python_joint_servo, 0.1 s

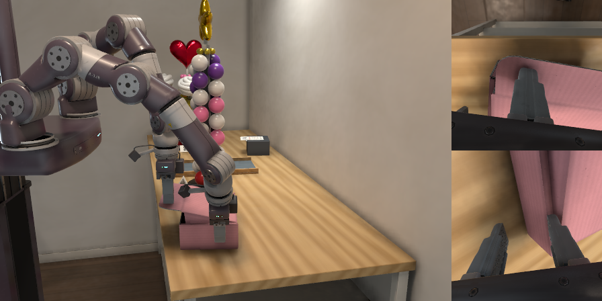R joints 8 51 48 45 37 47 -37, 520 -154 74, 0 44 -90, -2 90 44, 51. L joints -40 45 17 94 0 25 41, 375 -75 131, 0 0 -100, -2 100 0, 0. Torso joints 787. Base. Camera 547 -1235 572, -1 97 -25, 100 1 -1
right.servo_j([0.134, 0.892, 0.830, 0.780, 0.638, 0.816, -0.639])
right.gripper.move(0.051)
left.servo_j([-0.696, 0.786, 0.288, 1.643, -0.001, 0.428, 0.718])
left.gripper.move(0.000)
torso.move(0.787)
base.move(0.000, 0.000, 0.000)

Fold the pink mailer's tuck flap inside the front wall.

right.servo_j([0.123, 0.901, 0.833, 0.779, 0.627, 0.790, -0.623])
right.gripper.move(0.050)
left.servo_j([-0.709, 0.867, 0.326, 1.609, 0.005, 0.342, 0.725])
